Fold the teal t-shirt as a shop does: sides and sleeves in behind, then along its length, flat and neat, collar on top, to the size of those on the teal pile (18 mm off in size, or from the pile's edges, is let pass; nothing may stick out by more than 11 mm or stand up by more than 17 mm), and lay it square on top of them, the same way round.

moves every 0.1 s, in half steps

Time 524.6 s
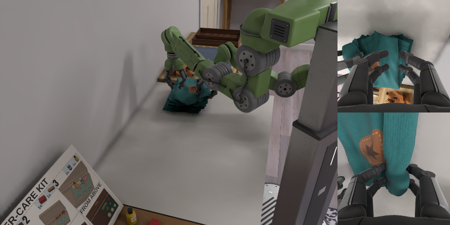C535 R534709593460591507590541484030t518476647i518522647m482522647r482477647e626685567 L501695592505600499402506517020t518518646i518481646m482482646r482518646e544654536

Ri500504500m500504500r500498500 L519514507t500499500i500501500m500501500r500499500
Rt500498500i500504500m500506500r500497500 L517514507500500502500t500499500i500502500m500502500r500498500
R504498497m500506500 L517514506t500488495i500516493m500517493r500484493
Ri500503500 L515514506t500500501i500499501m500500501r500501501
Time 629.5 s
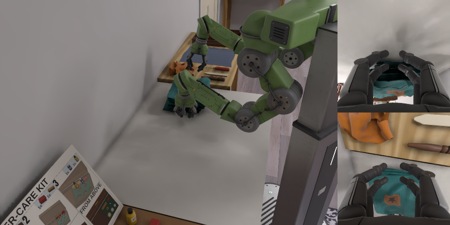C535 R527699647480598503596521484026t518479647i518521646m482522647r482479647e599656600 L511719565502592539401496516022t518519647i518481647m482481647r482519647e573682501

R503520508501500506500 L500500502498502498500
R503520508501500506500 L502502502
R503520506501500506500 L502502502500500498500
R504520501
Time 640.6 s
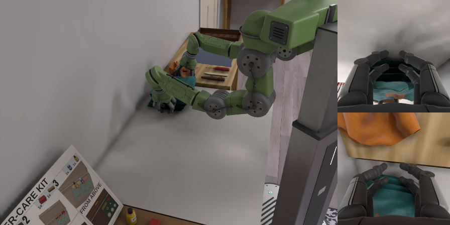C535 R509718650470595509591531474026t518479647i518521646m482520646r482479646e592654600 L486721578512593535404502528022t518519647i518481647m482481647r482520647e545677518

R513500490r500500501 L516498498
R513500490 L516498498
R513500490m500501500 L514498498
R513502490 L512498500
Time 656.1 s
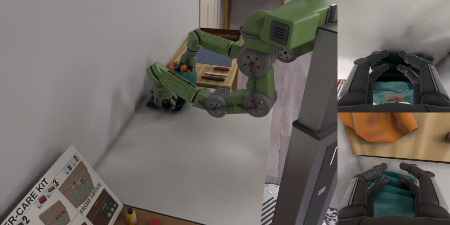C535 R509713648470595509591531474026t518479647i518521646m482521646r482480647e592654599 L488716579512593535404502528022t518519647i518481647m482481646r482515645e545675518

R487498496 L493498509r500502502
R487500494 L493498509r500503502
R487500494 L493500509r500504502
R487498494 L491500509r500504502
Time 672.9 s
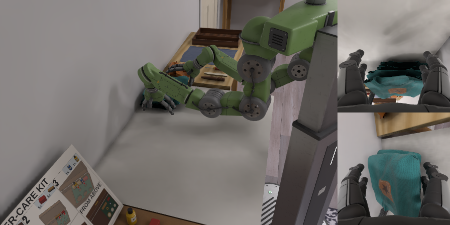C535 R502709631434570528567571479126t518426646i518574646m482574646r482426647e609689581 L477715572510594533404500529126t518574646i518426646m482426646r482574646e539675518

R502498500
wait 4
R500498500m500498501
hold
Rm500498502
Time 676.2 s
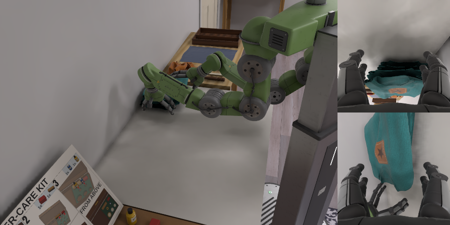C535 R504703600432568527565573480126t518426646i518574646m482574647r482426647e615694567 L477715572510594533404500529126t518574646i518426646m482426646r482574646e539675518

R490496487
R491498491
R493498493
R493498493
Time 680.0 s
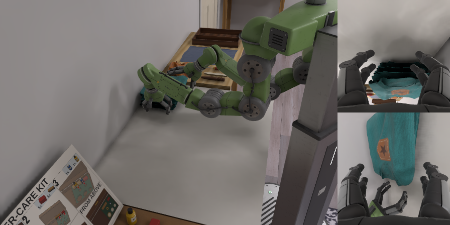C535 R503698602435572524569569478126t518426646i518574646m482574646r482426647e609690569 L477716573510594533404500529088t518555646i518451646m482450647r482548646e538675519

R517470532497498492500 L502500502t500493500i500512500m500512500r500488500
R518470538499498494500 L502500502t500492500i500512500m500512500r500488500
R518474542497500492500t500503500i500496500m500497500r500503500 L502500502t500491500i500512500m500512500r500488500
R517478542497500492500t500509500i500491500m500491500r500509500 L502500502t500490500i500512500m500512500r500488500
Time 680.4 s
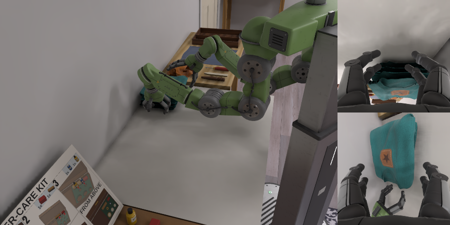C535 R506692611439576522573565477126t518428646i518572647m482572647r482428647e607686574 L477717573510594533404500529065t518546646i518465647m482463647r482534646e538675519

R515484544497500492500t500512500i500487500m500488500r500512499 L500500502t500490500i500512500m500512500r500488500
R515492546497500490500t500511500i500488500m500489500r500510499 L500500500t500490500i500512500m500512500r500488500
R513496549496500488500t500508500i500488500m500489500r500510499 L502500500t500488500i500511500m500512500r500490500
R514500554496498486500t500506500i500488500m500489500r500512500 L502500502t500488500i500505500m500506500r500495500
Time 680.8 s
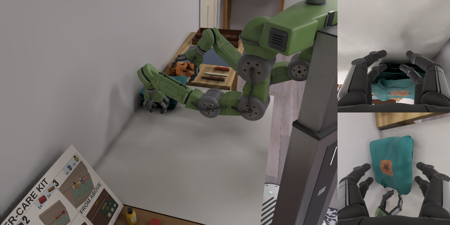C535 R509691621445581520578558476099t518441647i518557647m482558647r482442646e604681580 L477717573510594533404500529038t518532646i518478647m482477647r482521647e538676519

R513502561496498488500t500505500i500488500m500489500r500512500 L502502502t500488500i500504500m500506500r500497500
R512504563494500489500t500505500i500488500m500489500r500513500 L502502502t500489500
R510506565494500489500t500507500i500488500m500489500r500512500 L500500502t500493498i500514496m500514496r500486496
R510506565496498488500t500508500i500488500m500489500r500512500 L501500504t500499500i500501500m500501500r500499500
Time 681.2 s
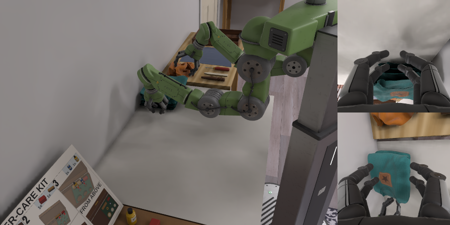C535 R511693635453587516583549475077t518449647i518542647m482545647r482457646e600674589 L476718574510594533404500529019t518520645i518485645m482485645r482515645e538676519

R509508561496498486500t500509500i500488500m500488500r500512500 Lt500497500i500504499m500504499r500496499
R506508552496500488500t500509500i500488500m500488500r500512500 L502500502t500487496i500514494m500514494r500486494
R503508544496500488500t500509500i500488500m500488500r500512500 L502500502502500500500t500500501i500496501m500496501r500504501
R499510535497500490500t500509500i500488500m500488500r500512500 L502500502t500502501i500494502
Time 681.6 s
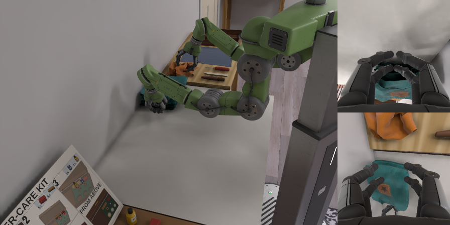C535 R511695647462592512588540474053t518460647i518529647m482531647r482470647e596665597 L476719575510594533404500529009t518515645i518489644m482490644r482510644e538676519

R498514527497500492500t500512500i500488500m500488500r500512500 L502502502i500489504
R497524521499500492500t500512500i500493500m500488500r500511500 L503502504t500502501
R494530517499500494500t500512500i500495500m500494500r500505500 L503500504502500500500
R494536513499500496500t500512500i500496500m500495500r500504500 L503500504
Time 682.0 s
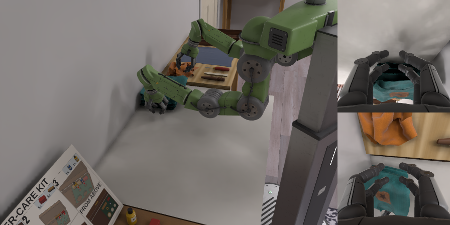C535 R510701651467594510590535473029t518474647i518519647m482520647r482481647e593659601 L476719575510594534404500529021t518519647i518482647m482481647r482519646e537676520

R494538513499500496500t500503499i500495498m500494498r500505498 L503502504
R493536509497500496500t500513495i500478491m500477491r500522491 L503502504
R495532505497498496500t500504500i500499500m500499500r500501500 L503500504
R496528503t500507499i500493498m500493498r500507498 L501500504502500500500
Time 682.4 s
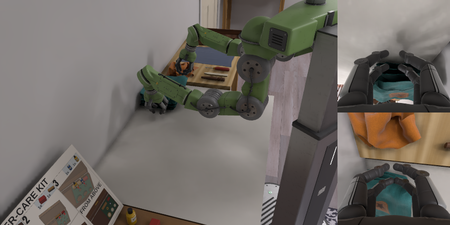C535 R508710653470595508591531474008t518484645i518508643m482509644r482491643e590654603 L476720576510593534404500529021t518519647i518481647m482481647r482519646e537677520

R496522501t500515494i500484492m500484491r500516492 L501500504
R498518498t500499501i500507502m500507502r500493502
R497518496 L503498504
R497516496r500489504 L503500504
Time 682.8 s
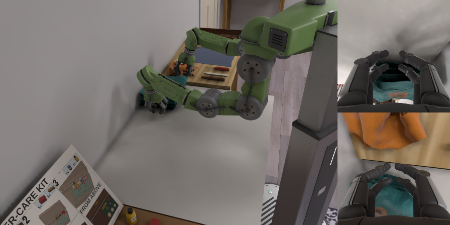C535 R507715653470595508591531474012t518485646i518513645m482514646r482486645e589652603 L476720577510593535404500529021t518519647i518481647m482481647r482519646e537677520

R499514496
R499512496 L502500502
R501512494 L502500502
R501508494 L504500501
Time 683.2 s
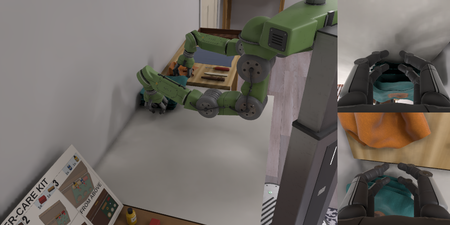C535 R505718652470595508591531474017t518483646i518516646m482517646r482483646e588651603 L476721578511593535404500529021t518519647i518481647m482481647r482519646e537677521

R501508494 L504500501502500500500
hold
hold
hold
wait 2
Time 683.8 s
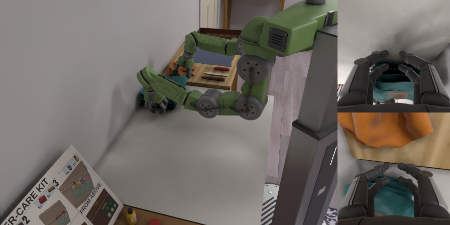C535 R505719652470595508591531474017t518483646i518517646m482517646r482483646e588650603 L476721578511593536404500529021t518519647i518481647m482481647r482519646e537677520

R508498497
hold
R508496497
R506496497
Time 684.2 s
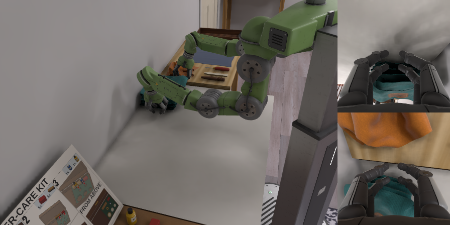C535 R505719652470595508591531474017t518483646i518517646m482517646r482483646e588652603 L476721578511593536404500529021t518519647i518481647m482481647r482519646e537677520

hold
hold
hold
R505498495 L502498502
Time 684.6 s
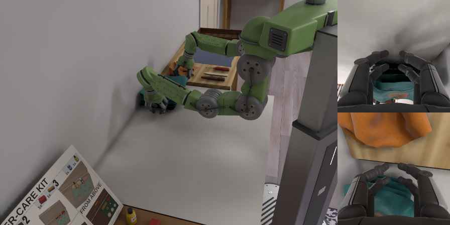C535 R505719652470595508591531474017t518483646i518517646m482517646r482483646e588652603 L476721578511593536404500529021t518519647i518481647m482481647r482519646e537677520

R503498493 L505496503
R503498493 L505496503
R503496493 L505498503
R503498493 L505498503
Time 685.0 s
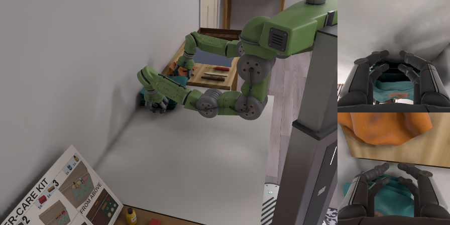C535 R505719651470595508591531474017t518483646i518517646m482517646r482483646e588652602 L476721579511593536404500529021t518519647i518481647m482481647r482519646e537677521

hold
R503498495 L502498502
L502498502
L504498501
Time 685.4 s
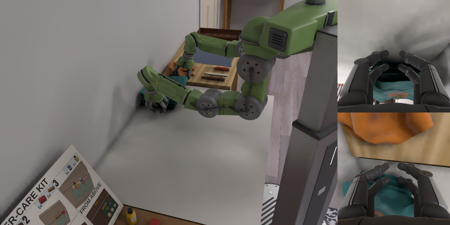C535 R505719650470595508591531474017t518483646i518517646m482517646r482483646e588653602 L476721579511593536404500529021t518519647i518481647m482481647r482519646e537677521

R503498495 L504498501
hold
L502498502
hold
L505498503r500501501
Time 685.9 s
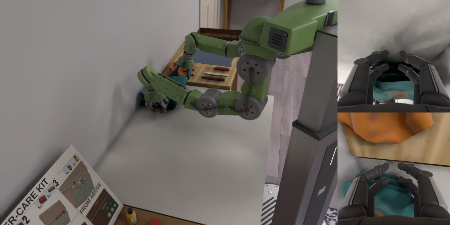C535 R505719650470595508591531474017t518483646i518517646m482517646r482483646e588653602 L477721580511593536404500529021t518519647i518481647m482481647r482519646e537677521

R505496495
hold
R503498495
hold
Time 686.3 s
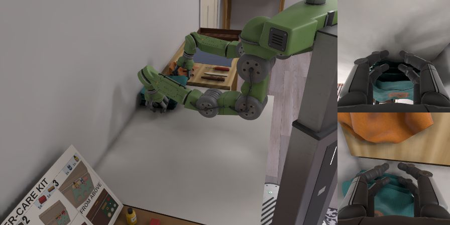C535 R505719650470595508591531474017t518483646i518517646m482517646r482483646e588653602 L477721580511593536404500528022t518519647i518481647m482481647r482519647e537677521

L504498501
R503498495 L505498503
Rr500499501
hold
Lr500500499
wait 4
R505500495 L506498501
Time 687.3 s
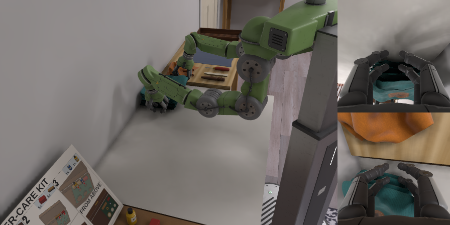C535 R505719650470595508591531474017t518483646i518517646m482517646r482483647e588653602 L477721580511593535404500529022t518519647i518481647m482481646r482520646e537677521

R507500495r500499500 L508498501
R509500495m500500501 L508498501m500499500r500499501
R511500492 L510498502
R511500494 L510498500
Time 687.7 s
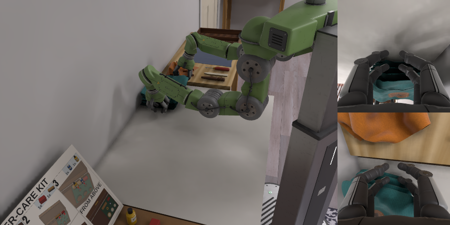C535 R506719649470595509591531474017t518483646i518517646m482517647r482482647e589656601 L478721580510593535404500528022t518519647i518481647m482481646r482520647e538677521

R511500494 L512500500
R511500494 L512500500500500500500
R513500492m500501500r500501500 L514500500r500498499
R515500494 L516500502
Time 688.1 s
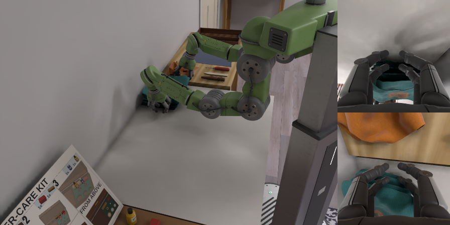C535 R508719649470595509591531474017t518483646i518517646m482517647r482482647e591659600 L480721580510593536404500528022t518519647i518481647m482482646r482520647e539678520

R515500494 L516498502r500497499
R515502494r500501499 L516498500m500499501
R515502492m500501499 L516498500
R517500491 L518498499m500498501
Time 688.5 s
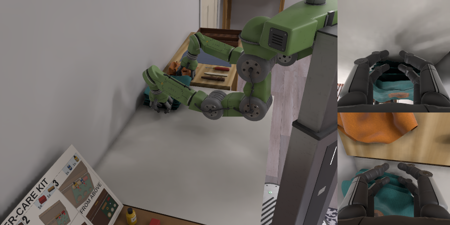C535 R510719648470595509591532474017t518483646i518517646m482517646r482483646e593663599 L482721579510593535404500528022t518519647i518481647m482483646r482519647e541678519

R517500491 L518498501
R515500494r500501500 L518498501
R515500494 L518500499
R515500492 L516500500m500496502
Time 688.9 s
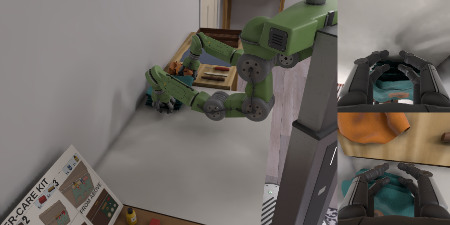C535 R513719648470595509591532474017t518483646i518517646m482518646r482483646e595667598 L485721579510593535404500528022t518519647i518481647m482483646r482518647e544679518

R515500492 L516500500
R515502494m500499501 L516500500m500495502
R513500494 L516500502r500500499
R511500494r500501501 L514500502m500494502
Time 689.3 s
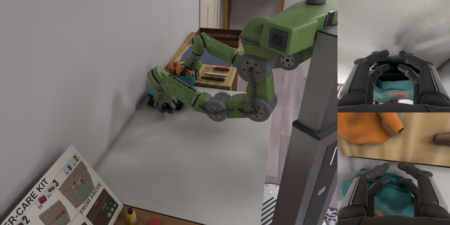C535 R516719647470595509591532474017t518483646i518517646m482517647r482483646e597669598 L488721578510593535404500528022t518519647i518481647m482483646r482518646e546680517

R509502495 L512500502
R507502495 Lm500493502
Rr500501500 Lr500500501
L506500501m500493502
Lm500493502r500501501
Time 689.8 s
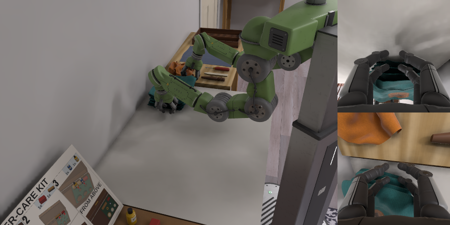C535 R516718647469595509591532474017t518483646i518517646m482517647r482483647e598670597 L488721578511593535404500528022t518519647i518481647m482482646r482518646e547680517

hold
hold
R504502497m500500499 L504500501
R504502501r500501499 L504500499m500494502
R507502505 L504500497
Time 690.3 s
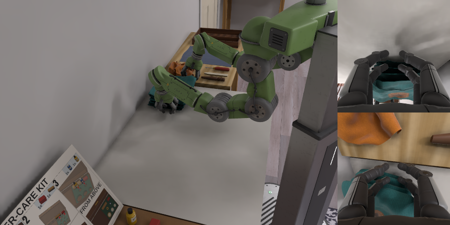C535 R516719647470595508591531474017t518483646i518517646m482516646r482483647e598670598 L489721578511593536404500528022t518519647i518481647m482478648r482519647e547680517

R507500507m500501500 L501498496r500501500
R505498507 L501498494m500499500
R505496509r500499500 L501498494m500504499
R505498507 L501498492m500505498
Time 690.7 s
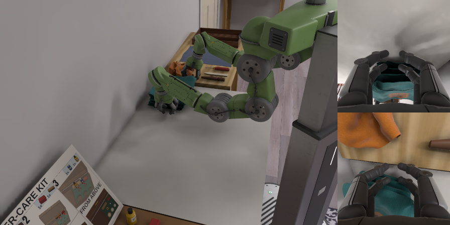C535 R517719649470595508591531474017t518483646i518517646m482517646r482484646e598669599 L488721577511593536404500528022t518519647i518481647m482477648r482519647e547680517

R505498507 L499498492
R505498505 L499498492
R505496503 L501498494
R504490501 L501498494m500501500
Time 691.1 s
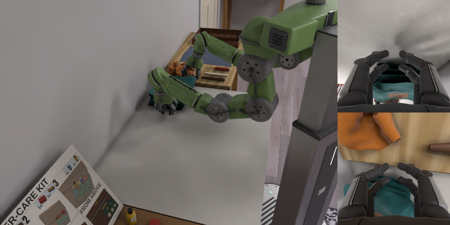C535 R518718650470595508591531474017t518483646i518517646m482517646r482483646e598669599 L488721575511593536404500528022t518519647i518481647m482480646r482519647e547680516

R502484502 L501496494t500503500i500497500m500498500r500502500
R500478500 L501496494t500508500i500491500m500492500r500508500
R500472500 L501498494t500513500i500486500m500487500r500513500
R498466502 L499498494t500517500i500483500m500483500r500517500
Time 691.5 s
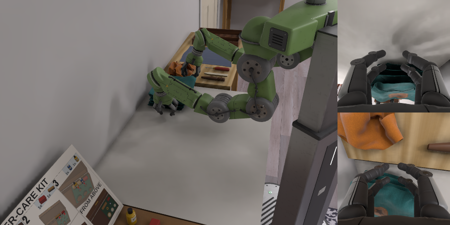C535 R517714651470595508591531474017t518483646i518517646m482517646r482483646e598667600 L487721574511593536404500528041t518529647i518472647m482472647r482528647e547680516

R498462502 L499496494t500518500i500481500m500482500r500519500
R498458502 L499494494498500500500t500518500i500481500m500481500r500519500
R498460500t500496500i500504500m500503500r500496500 L499496496t500518500i500481500m500481500r500519500
R498464500t500491500i500510500m500509500r500491500 L497494496t500518500i500481500m500481500r500519500
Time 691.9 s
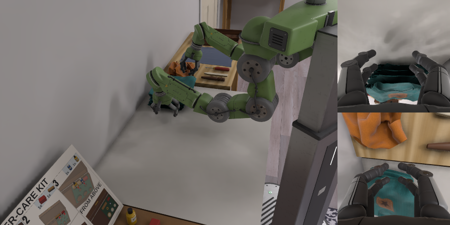C535 R516705651470595508591531474021t518481646i518518646m482518646r482482646e596663601 L487720573511593535404500528086t518552647i518450647m482450647r482550647e546679516

R496468501500500498500t500486500i500515500m500514500r500486500 L497494494t500517500i500481500m500481500r500519500
R496470499t500483500i500518500m500518500r500483500 L497494496498500502500t500516500i500481500m500481500r500519500
R497472494499502496500t500482500i500519500m500519500r500481500 L497494496t500512500i500485499m500485499r500515499
R495474491499502496500t500482500i500519500m500519500r500481500 L495494497t500508499
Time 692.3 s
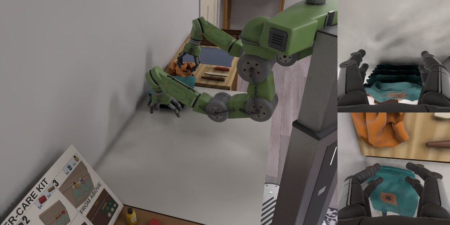C535 R514699651472596508592529473061t518461647i518538646m482538647r482462646e594658602 L485719572510594534404500528126t518571647i518427647m482428647r482573647e546679516

R492476489499500496500t500482500i500519500m500519500r500480500 L495494497t500505500m500497500
R492476487499500496500t500482500i500519500m500519500r500481500 L498494498t500502500
R492476485497500496500t500483500i500519500m500519500r500481500 L498492498t500501500
R491478483497500496500t500484500i500519500m500519500r500481500 L496492499
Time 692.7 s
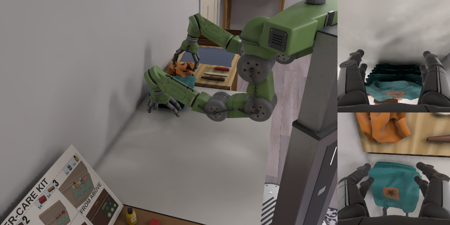C535 R512694648475597507593526473106t518439647i518561647m482561647r482439647e590653601 L484718572510593534404500528126t518574647i518426646m482426647r482574646e545678516

R493478481499500496500t500484500i500516500m500516500r500484500 L496494499498500500500
R491480479499500496500t500490500 L496494499
R491480479 L496494499
R493482481500500498500 L498494498
